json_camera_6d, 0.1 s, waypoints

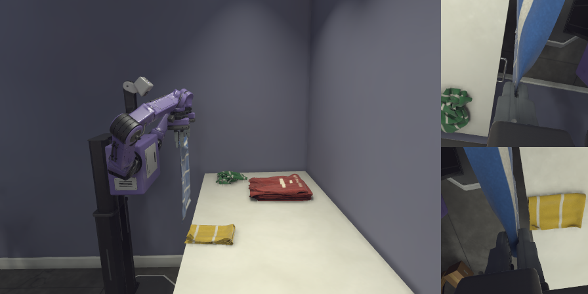R -191 -11 1358, 3 98 21, 100 -3 -3, 11. L -186 -66 1616, 3 98 21, -100 3 3, 3. Base. Camera 1456, -3 -98 -21
{"right": {"position": [-0.191, -0.011, 1.358], "rotation": [0.025, -0.206, 0.978, 0.999, -0.026, -0.031], "gripper": 0.011}, "left": {"position": [-0.186, -0.066, 1.616], "rotation": [-0.021, 0.207, -0.978, -0.999, 0.027, 0.027], "gripper": 0.003}, "base": [0.000, 0.000, 0.000]}

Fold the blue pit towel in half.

{"right": {"position": [-0.191, 0.001, 1.361], "rotation": [0.024, -0.208, 0.978, 0.999, -0.024, -0.030], "gripper": 0.006}, "left": {"position": [-0.187, -0.054, 1.619], "rotation": [-0.022, 0.206, -0.978, -0.999, 0.024, 0.028], "gripper": 0.001}, "base": [-0.001, 0.000, -0.001]}
